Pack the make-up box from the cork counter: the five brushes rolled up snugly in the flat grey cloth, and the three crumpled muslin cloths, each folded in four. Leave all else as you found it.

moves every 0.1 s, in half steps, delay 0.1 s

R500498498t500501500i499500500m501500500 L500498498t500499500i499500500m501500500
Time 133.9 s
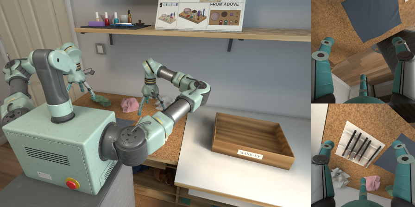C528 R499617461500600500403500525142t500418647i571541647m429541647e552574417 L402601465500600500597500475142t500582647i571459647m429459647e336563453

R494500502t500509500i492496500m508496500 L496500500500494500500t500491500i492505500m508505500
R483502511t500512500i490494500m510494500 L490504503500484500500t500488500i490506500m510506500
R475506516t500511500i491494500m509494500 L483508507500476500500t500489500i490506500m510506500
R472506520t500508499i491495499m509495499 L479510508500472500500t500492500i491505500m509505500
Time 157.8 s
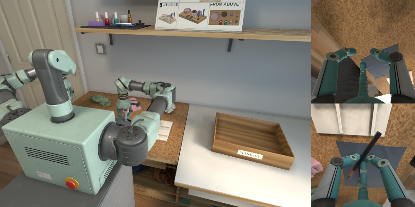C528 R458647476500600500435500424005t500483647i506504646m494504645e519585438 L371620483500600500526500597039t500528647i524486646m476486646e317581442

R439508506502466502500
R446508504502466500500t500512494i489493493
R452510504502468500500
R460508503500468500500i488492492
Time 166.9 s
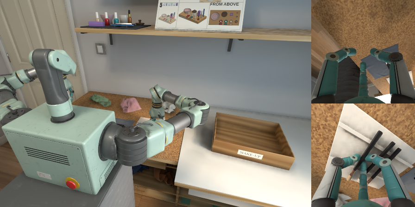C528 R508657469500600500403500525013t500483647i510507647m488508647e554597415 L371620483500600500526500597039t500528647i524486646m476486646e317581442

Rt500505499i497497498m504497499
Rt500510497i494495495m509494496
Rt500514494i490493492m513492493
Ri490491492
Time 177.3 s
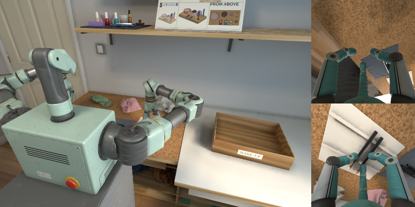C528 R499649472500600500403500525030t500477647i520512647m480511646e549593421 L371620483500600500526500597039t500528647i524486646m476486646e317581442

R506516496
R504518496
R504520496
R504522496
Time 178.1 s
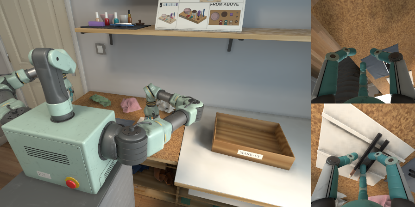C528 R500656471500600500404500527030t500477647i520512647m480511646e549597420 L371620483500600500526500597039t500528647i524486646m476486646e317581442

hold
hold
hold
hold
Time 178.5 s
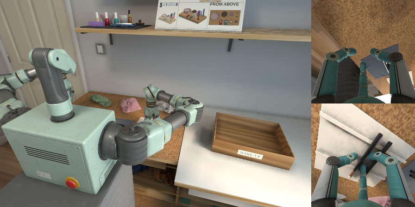C528 R500657471500600500404500527030t500477647i520512647m480511646e549598420 L371620483500600500526500597039t500528647i524486646m476486646e317581442

hold
hold
Rt500502500i498499500m502499500
Rt500505500i496497500m504498500
Rm504498500
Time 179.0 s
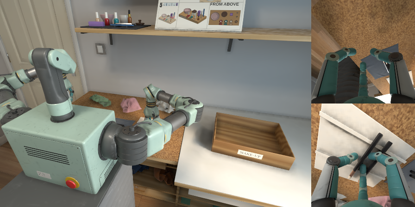C528 R500657471500600500404500527028t500478646i519511647m481511646e549598420 L371620483500600500526500597039t500528647i524486646m476486646e317581442

Rt500505500i496497500m504498500
Rt500505500i495498500m504498500
Rt500505500i495498500m504498500
Rt500501500i495497500m504497500
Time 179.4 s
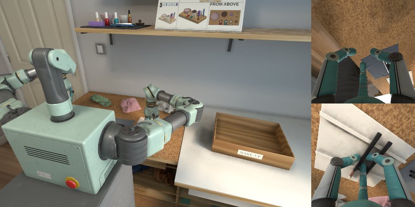C528 R500657471500600500404500527017t500484647i514509647m485509647e549598420 L371620483500600500526500597039t500528647i524486646m476486646e317581442

Rt500499500i495496500m505497500
Ri495496499
Ri499499499m505496499
Rm505496499
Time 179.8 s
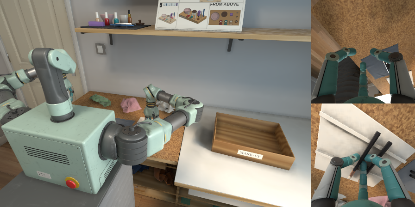C528 R500657471500600500404500527012t500482647i510506647m489507647e549598420 L371620483500600500526500597039t500528647i524486646m476486646e317581442

Rm505496499
Rt500503499i499499500m501499499
Rt500507497i494496497m505497497
Rt500511495i490493494m509494494
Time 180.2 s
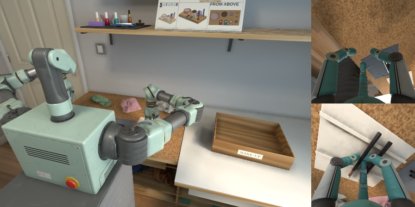C528 R500657471500600500404500527009t500483647i509506646m493505647e549598420 L371620483500600500526500597039t500528647i524486646m476486646e317581442

Rt500513494i487492492m513491491
hold
hold
R502486498
R500474498
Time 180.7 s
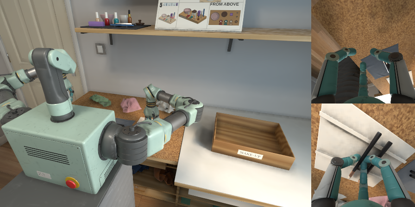C528 R500657471500600500404500527005t500484647i506505645m495505646e549598420 L371620483500600500526500597039t500528647i524486646m476486646e317581442

R500466498
R498466498
R496470498
R496474500500498502500
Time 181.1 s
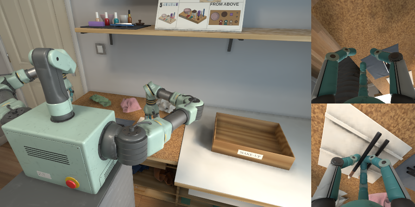C528 R500652471500600500404500527005t500484647i506505645m495505646e549594421 L371620483500600500526500597039t500528647i524486646m476486646e317581442

R492480499500486502500
R486484501500474500500
R476486500500464500500
R466486503500460500500
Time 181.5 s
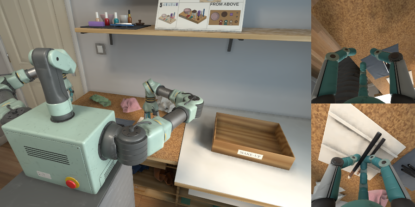C528 R499649472500600500402500520005t500484647i506505645m495505646e548593421 L371620483500600500526500597039t500528647i524486646m476486646e317581442

R458488505500460500500
R450490504500460500500
R444490504500460500500
R439490506500460500500i490492494m510491493
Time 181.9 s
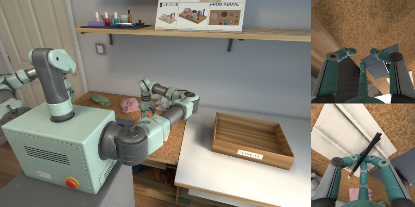C528 R490647473500600500400500493005t500484647i506505645m495505646e542590427 L371620483500600500526500597039t500528647i524486646m476486646e317581442

R435490507502460500500
R433492507502460500500
R433494505500460502500i489493493m511492492
R435494505500460502500
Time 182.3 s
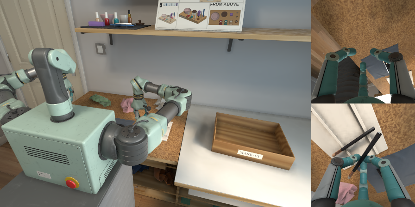C528 R480646474500600500404500472005t500484647i506505645m494505646e536588431 L371620483500600500526500597039t500528647i524486646m476486646e317581442

R439494506500460500500
R443494506502460500500
R446496504502462500500
R448500504500464500500
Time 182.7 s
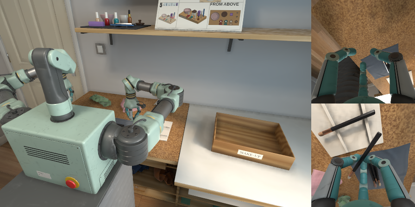C528 R468645476500600500415500447005t500484647i506505645m494505646e525586436 L371620483500600500526500597039t500528647i524486646m476486646e317581442

R448502504500466500500
R445502506500466500500
R445502506500464502500
R443504506500464502500
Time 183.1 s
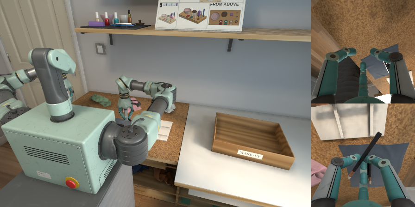C528 R460646477500600500426500432005t500484647i506505645m494505646e519585439 L371620483500600500526500597039t500528647i524486646m476486646e317581442

R445506506502466500500
R448508504502466500500
R452508504502466500500
R456508503500466500500
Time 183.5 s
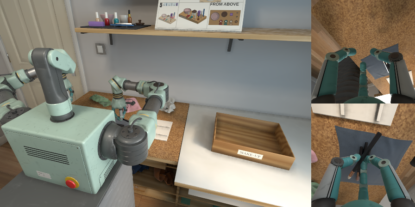C528 R449647479500600500445500417005t500484647i506505645m494505646e508585442 L371620483500600500526500597039t500528647i524486646m476486646e317581442

R460508503500464500500
R466508503500464500500
R474510502502466502500
R482510501500468502500
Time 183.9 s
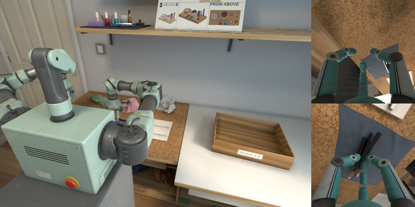C528 R442649480500600500461500408005t500484647i506505645m494505646e502585443 L371620483500600500526500597039t500528647i524486646m476486646e317581442

R488510499500478500500
R492510497500488500500
R496510498
R498512498
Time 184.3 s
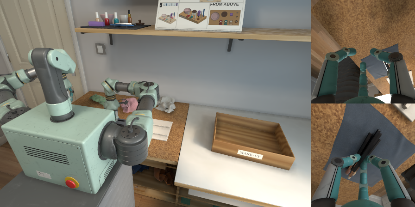C528 R439651480500600500476500403005t500484647i506505645m494505646e499586443 L371620483500600500526500597039t500528647i524486646m476486646e317581442

R498512498
R498514496
R500512498
R500512498
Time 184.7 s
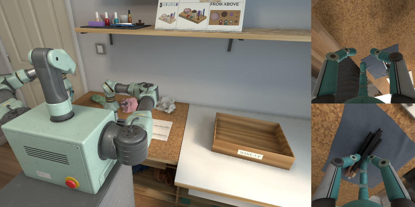C528 R439654480500600500476500403005t500484647i506505645m494505646e499588443 L371620483500600500526500597039t500528647i524486646m476486646e317581442

hold
hold
hold
R502498496
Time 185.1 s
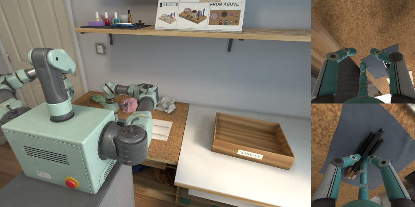C528 R439656480500600500476500403005t500484647i506505645m494505646e499589443 L371620483500600500526500597039t500528647i524486646m476486646e317581442

hold
Ri490493493
Rt500507496i495496495m505495495
Rt500499498i506502499m494502499
Rt500494500i513506501m487506501
Rt500493501i514506503m486507502
